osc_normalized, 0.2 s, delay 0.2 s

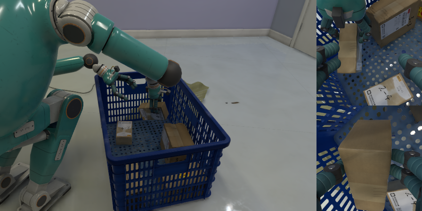R 603 -330 192, 26 -8 -96, -96 -9 -26, 51, tips 0 -35 146, 12 33 147, -12 32 147. L 513 -209 294, 18 -79 -59, -97 -4 -25, 78, tips 0 48 146, 12 -47 147, -12 -47 147. Camera -421 -727 882, 79 31 -53, 39 -92 6

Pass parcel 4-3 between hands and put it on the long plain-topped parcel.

[-0.192, -0.021, 0.176, -0.064, -0.072, -0.074, 0.43, 0.000, 0.000, 0.000, 0.000, 0.000, 0.000, 0.000, 0.000, 0.000, 0.000, 0.000, 0.000, 0.000, 0.000, 0.000, -0.24, 0.000, 0.000, 0.000, 0.000, 0.000, 0.000, 0.000, 0.000, 0.000]
